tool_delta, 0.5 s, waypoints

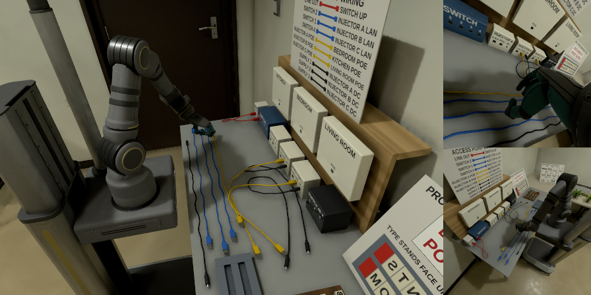R -106 597 930, 7 99 13, 90 -1 -44, 12, tips 14 21 91, 14 55 92, 5 36 62. Base. Camera 1455, -4 58 82, 100 7 0

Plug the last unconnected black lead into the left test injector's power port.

R505352525512501428494t500504500i500499500m500501500
